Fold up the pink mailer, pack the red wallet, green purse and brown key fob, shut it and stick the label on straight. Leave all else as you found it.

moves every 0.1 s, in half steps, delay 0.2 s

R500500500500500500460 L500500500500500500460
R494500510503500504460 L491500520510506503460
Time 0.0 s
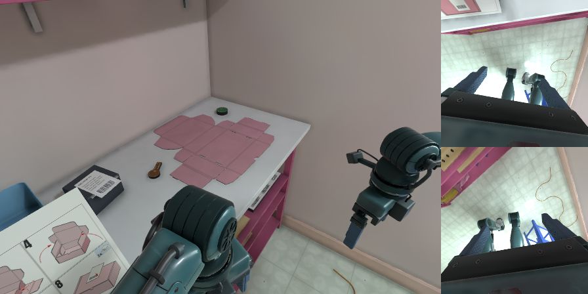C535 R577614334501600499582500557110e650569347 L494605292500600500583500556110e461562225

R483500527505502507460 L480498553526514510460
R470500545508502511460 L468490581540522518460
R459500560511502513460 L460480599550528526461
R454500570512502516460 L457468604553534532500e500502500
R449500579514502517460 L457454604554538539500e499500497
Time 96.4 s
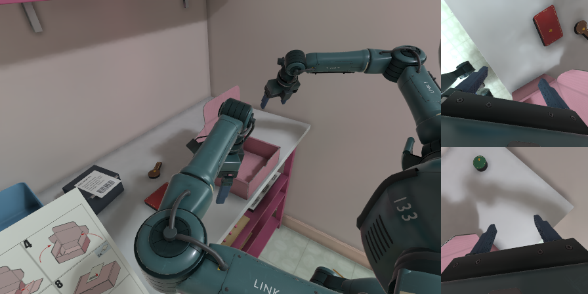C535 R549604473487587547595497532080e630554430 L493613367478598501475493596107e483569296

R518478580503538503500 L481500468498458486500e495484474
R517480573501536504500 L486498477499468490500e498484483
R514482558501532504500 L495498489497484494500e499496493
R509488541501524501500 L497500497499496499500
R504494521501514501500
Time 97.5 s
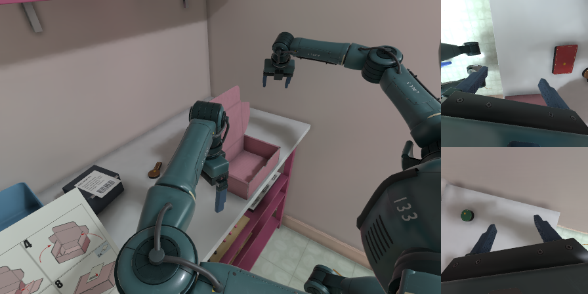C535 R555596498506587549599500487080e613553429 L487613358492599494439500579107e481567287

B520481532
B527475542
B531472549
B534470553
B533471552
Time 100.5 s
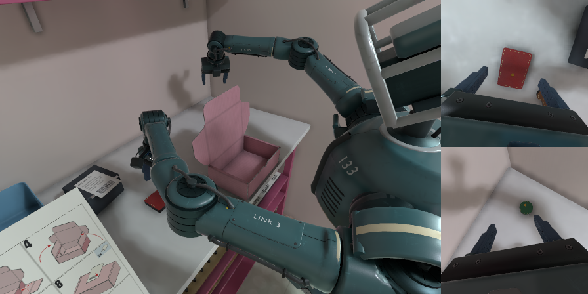C535 R490596511491587549599500517080e566553462 L451631384494599491418500558107e486576321

hold
hold
L501498497
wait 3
L499514498500500500495
L498528496
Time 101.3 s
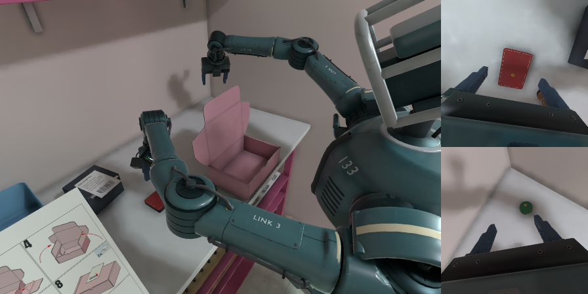C535 R490596511491587549599500517080e566553463 L451631384494599491418500558107e486576320

L498534496
L496532497
L499532498
L500528500500500500493
L500520500
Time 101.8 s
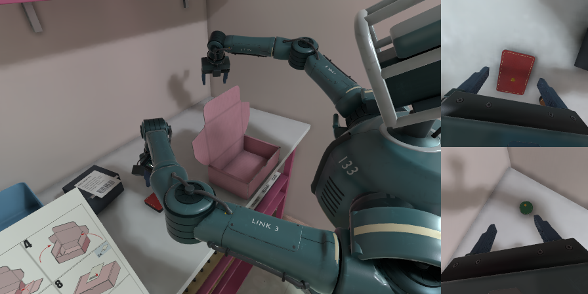C535 R490596511491587549599500517080e566553463 L451637383494599491418500558102e486579319

L500512500500500500493
hold
hold
L500500500500500500493
hold
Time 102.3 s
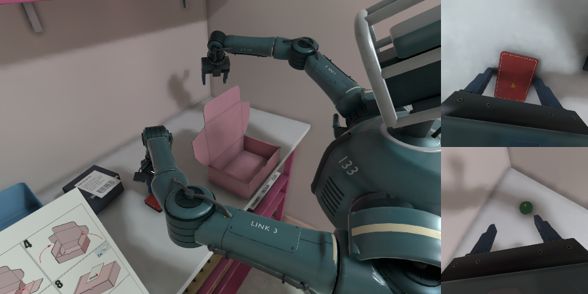C535 R490596511491587549599500517080e566553462 L451642383494599491418500557088e486582319

L500500500500500500493
hold
L500500500500500500493
hold
L500500500500500500493
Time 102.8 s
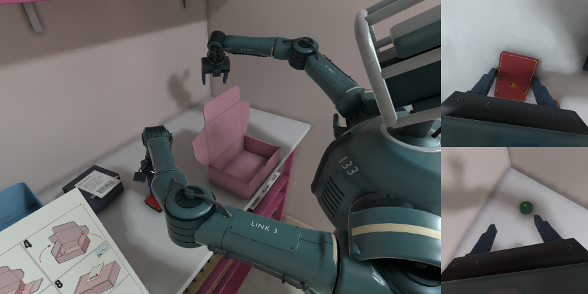C535 R490596511491587549599500517080e566553462 L451642383494599491418500557074e486582319

hold
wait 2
L500498500
L500494500
L500486500
L500472500
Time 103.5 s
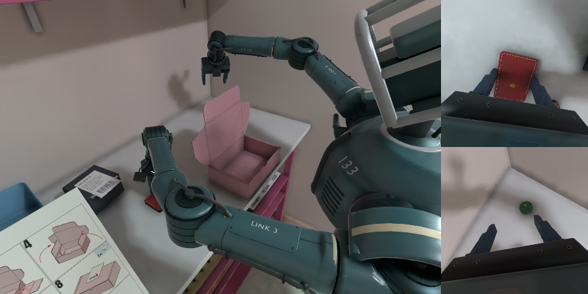C535 R490596511491587549599500517080e566553462 L451642383494599491418500557069e486582319

L500460500
L500450500
L500448500
L502456499
L503470501
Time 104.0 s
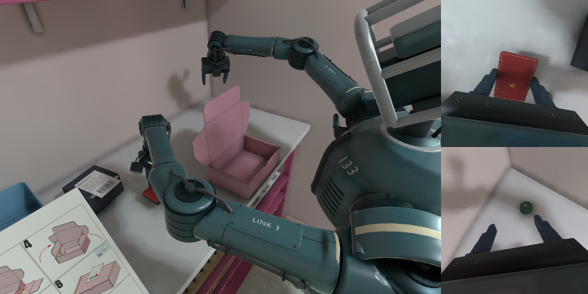C535 R490596511491587549599500517080e566553462 L451632383494599491418500557069e486577319

L500484500
hold
hold
hold
L506484495502512499500
L516464488502524499500
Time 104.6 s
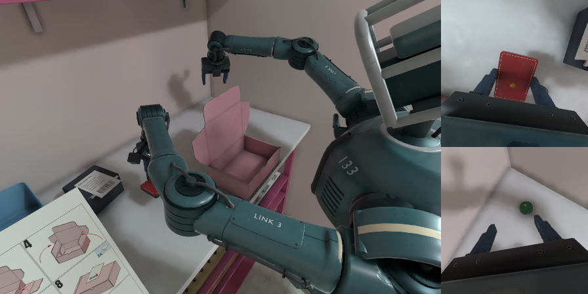C535 R490596511491587549599500517080e566553463 L451626383494599491418500557069e486574320

L529442481500532500500
L543430479499538498500
L557424481501540497500
L567422482502540499500
L576426487500538500500
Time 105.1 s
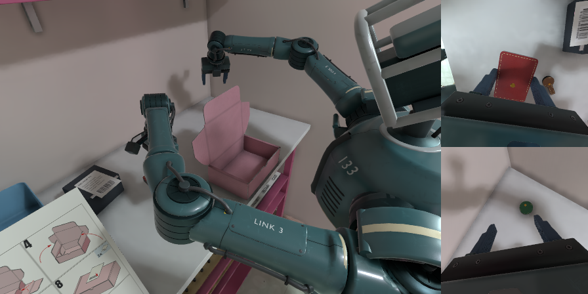C535 R490596511491587549599500517080e566553463 L457615380493600494433500575069e484568312

L582432495499540498500e510452484
L588444506499542498500e515448495
L593454516500544500500e515460508
L593474530500544500500e513478527
L590492542499544498500
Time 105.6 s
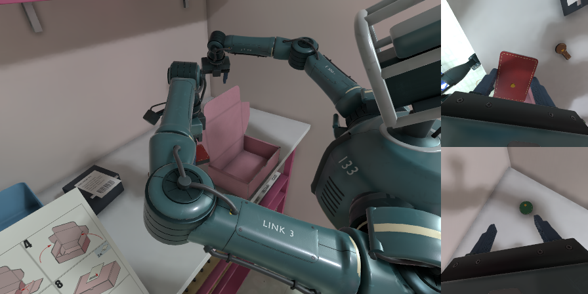C535 R490596511491587549599500517080e566553462 L475598377491600497462499593069e486556305

L585514554500546500500
L575532561500546500500
L561548566500544500500
L552560568502542499500
L540568567501542502500
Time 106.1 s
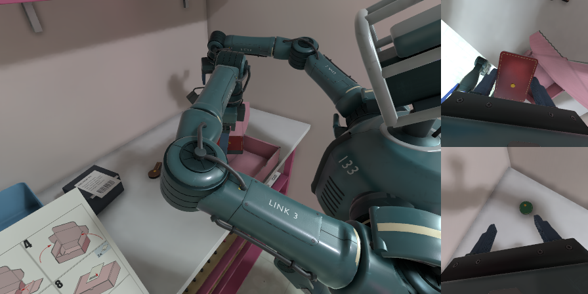C535 R490596511491587549599500517080e566553463 L501596390491600501509500600069e490554317

L527572563501542502500
L516572555501542502500
L507568541501540502500
L503560523501526502500
L500554509
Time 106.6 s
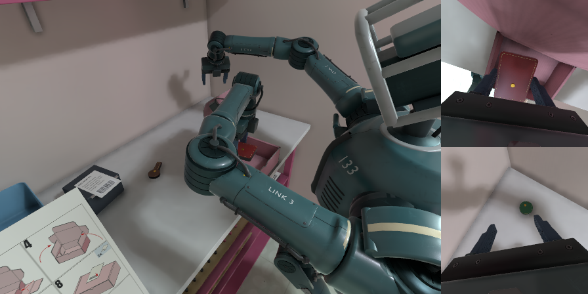C535 R490596511491587549599500517080e566553463 L511615407492600504548500588069e494564333

L498550501
L497548499e495532498
L499548498e496536500
L500546500e496528497
L500540500
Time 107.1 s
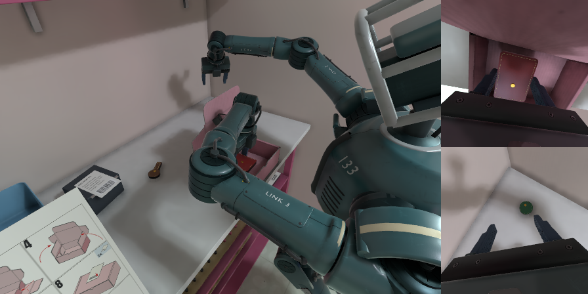C535 R490596511491587549599500517080e566553463 L511630410492599505558500582069e494573335

L500534500
L500524500
L500516500
hold
L500502500
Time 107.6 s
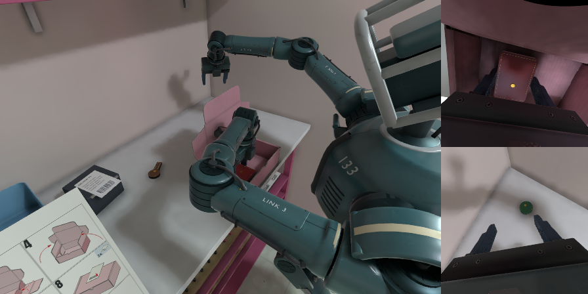C535 R490596511491587549599500517080e566553462 L511640410492599506557500582069e494579335

hold
hold
R505518511500500500509 L500500500500500500513
R510538524 L500498500
R514558538 L500490500
R518570545 L500478500
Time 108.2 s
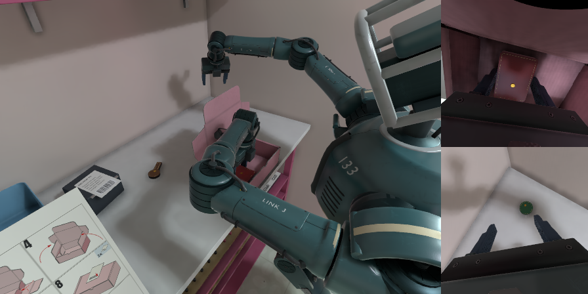C535 R490598512491587549599500517081e566554463 L511641410492599506558500582073e494579335

R521578547 L500458500
R522582549 L500440500
R520578544 L500426500
R514570533 L497424495500502500497
R508554521 L486432476500506500500
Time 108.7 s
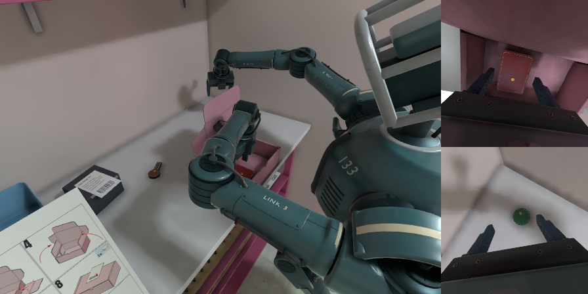C535 R495617524491587549599500517089e568563467 L511632410492599506557500582082e494575335

R504536512 L469444455500512500500
R500518504 L453452441500512500500
R500506500 L446456435500512500500
L440460434500512500500
L436466434500510500500
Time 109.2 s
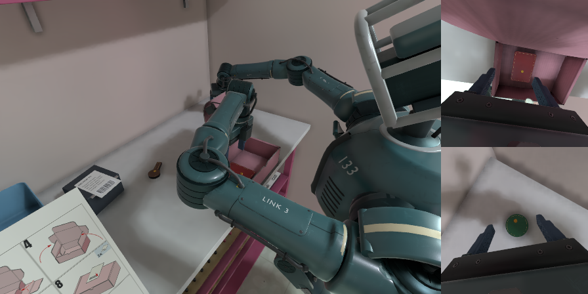C535 R497630529491587549599500517089e568570468 L505615402492599507563500578079e490566326

L429472437500510500500
L423478440498512501500
L420488446498512501500
L417494454500514500500
L418504465500514500500
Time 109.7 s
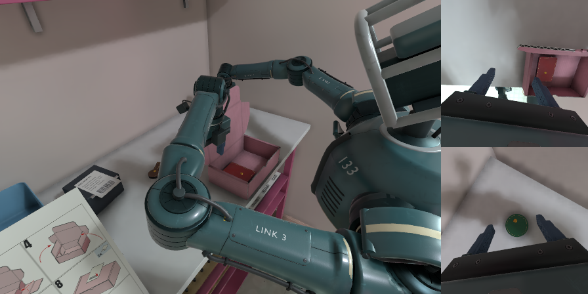C535 R497630529491587549598500517089e568570468 L489606386493599508570499571079e483565306

L420512475500514500500
L437512485499514503500
L452508488499512503500
L473504495500508500500
hold
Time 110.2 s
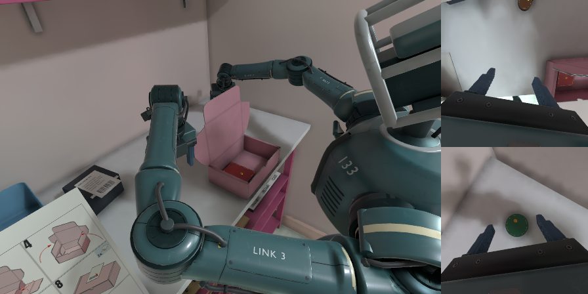C535 R497630529491587549598500517089e568570468 L466607375494599508580500560079e482568298

L500500500
hold
hold
hold
R500514500
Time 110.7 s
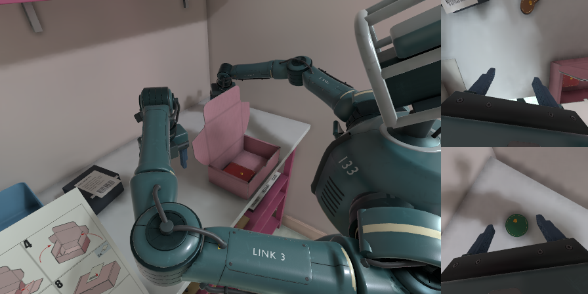C535 R497630529491587549598500517089e568570468 L462608374495599509582500557079e482568297

R500528500
R502534499
R502532499
R502530499
R500528500500500500493
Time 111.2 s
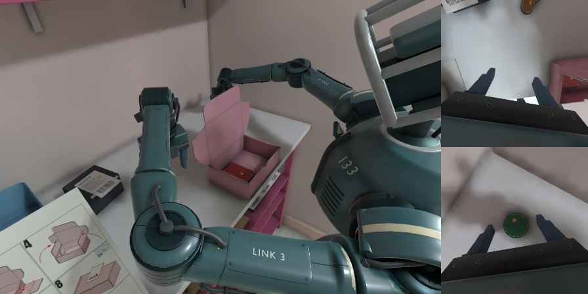C535 R498636529491587549599500517089e567572468 L462608374494599509582500557079e482568297

R500520500
R498512501
R498504501500500500493
hold
R499500498
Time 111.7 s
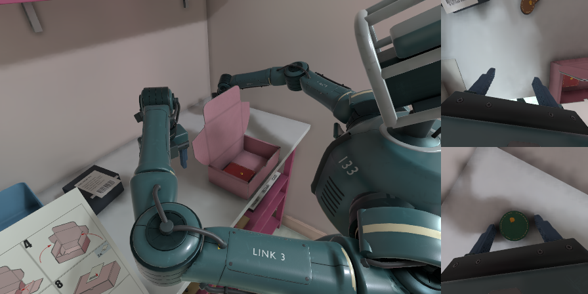C535 R498641529491587549599500517078e567575468 L462608374494599509582500557079e482568297

R499500498500500500493
hold
R500500500500500500493
hold
R500500500500500500493
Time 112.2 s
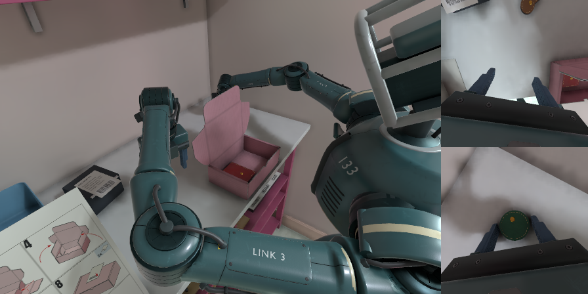C535 R497641529491587549599500517064e566575468 L462608374495599509582500557079e482568297

hold
R500500500500500500493
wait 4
R500494500
R500486500
R500472500
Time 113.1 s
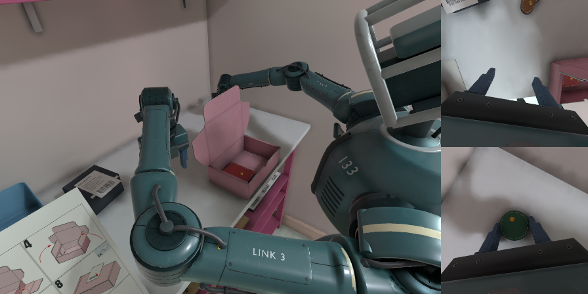C535 R497641529492587549599500517057e566575468 L462608374495599509582500557079e482568297

R500458500
R503450501
R503448501
R500458500
R500470500
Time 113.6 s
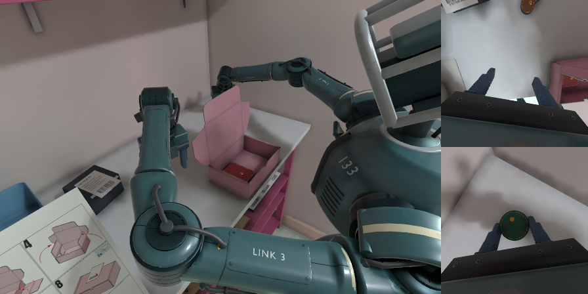C535 R498631529491587549599500517057e568571468 L462608374495599509582500557079e482568297

R500484500
hold
hold
R504476494499494503500 L508500480500494500500
R508448485499488503500 L518500455500488500500
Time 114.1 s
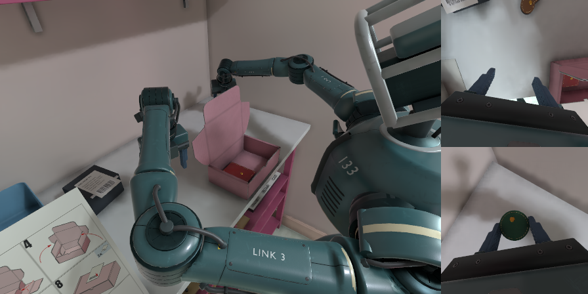C535 R498626529491587549599500517057e569568468 L462608374495599509582500557079e482568297

R516420470497484504500 L524498432501482502500
R521410456497482504500 L530500416500480500500
R527404442497480504500 L534500407499478498500
R530404429497480504500 L538500401499478498500
R530410420496480504500 L539500398499478498500
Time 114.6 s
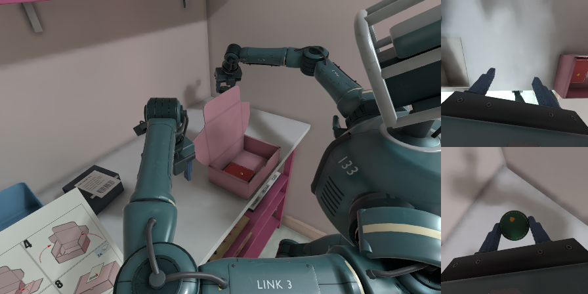C535 R501611523484587546596503528057e580562471 L467608361493599508574500567079e482569283

R529414414496480502500 L536500397499478498500e532502402
R528420408496480502500 L537500399499478498500e540498404
R527428402496482502500 L537500399497478499500e545504406
R525436396498482501500 L537500404497478499500
R524440390498480501500 L533500410499478498500
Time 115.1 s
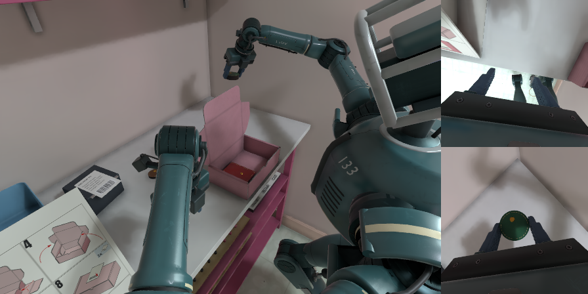C535 R509585498471587539588508547057e596557472 L479608331491599507557500582079e489570257

R523450388498480501500 L526500427499482498500
R520458387496480502500 L520500446500486500500
R516466383498478501500 L510500471500492500500
R511476378498478501500e496470488
R506488377498478501500e490466485 L500500500
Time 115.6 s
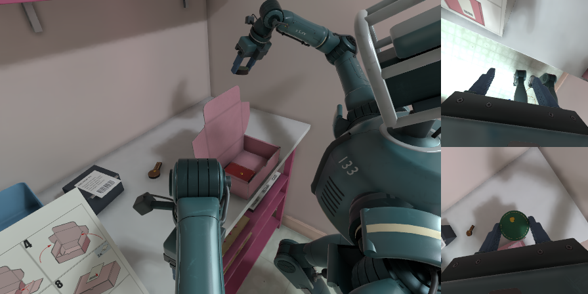C535 R515570468462587532577510563057e601554471 L486607311490599505543500590079e502573238

R503498376500478500500e481466485
R498510374500476500500e471466483
R492522377500476500500e464466482
R488536381499476498500e456468479
R483548384499476498500e447468475
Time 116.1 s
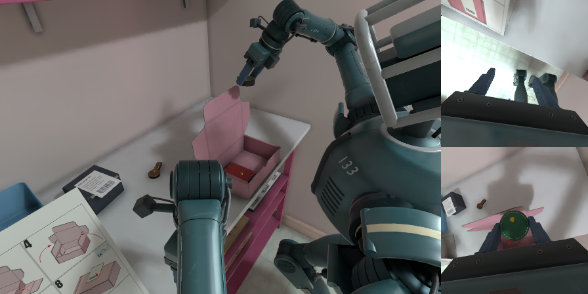C535 R517569435455586524562510578057e597545467 L487607311490599505542500591079e503573237

R477558386500474500500e437472473
R474564393502474499500e429476468
R471572401502476499500e420480464
R465580403502476499500e412488459
R464584409504474498500e408496454
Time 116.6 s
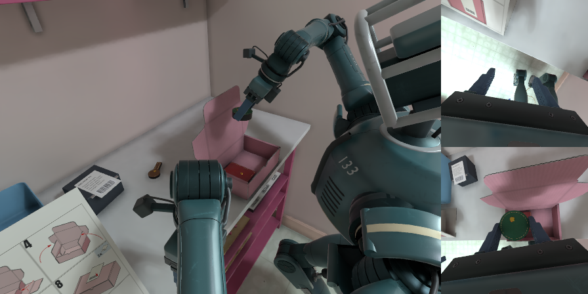C535 R511583405452586516543508590057e582537459 L487607311490599505542500591079e503573237

R464584413504474498500e408504450
R463580416504472498500e411510446 L500500500
R465574421505474497500
R473558433505476497500
R482538446504480498500
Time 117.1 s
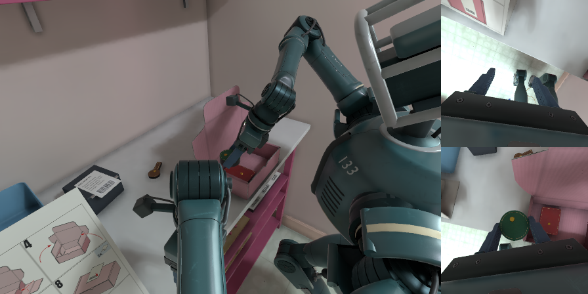C535 R502604382450586508521503598057e558536446 L487607311490599505542500591079e503573237

R491518469502488499500
R496506488
hold
hold
B500501499
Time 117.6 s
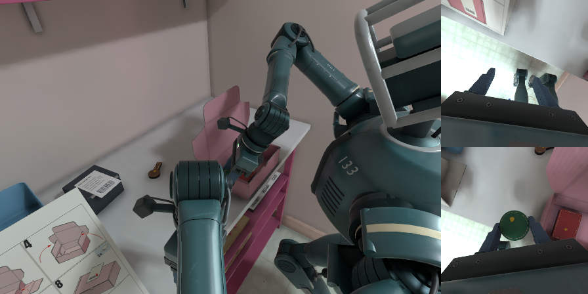C535 R499611373451587505509500600057e547539437 L487608311490599505542500591079e503573237

B500502492
B500504479
B500507464
B499510451
B500512441
B500513434
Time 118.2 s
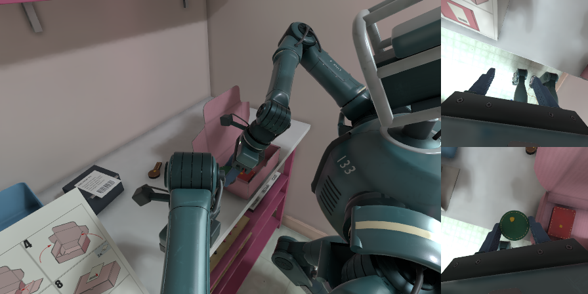C535 R500611376451587508515500599057e553539438 L484608316491599505548500588079e496573240

B500514429
B500514429
B500513431
B500512436
B500511446
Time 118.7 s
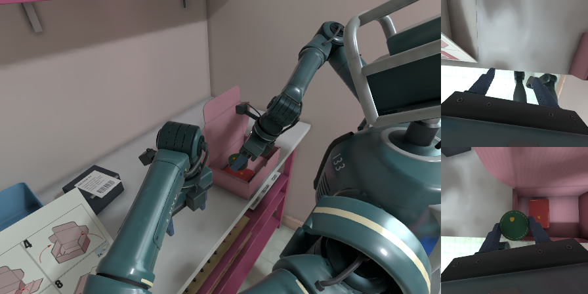C535 R511611392455587521542500591057e575539438 L478608338493599508570500571079e472573260

B500509457
B500506470
B500503484
hold
hold
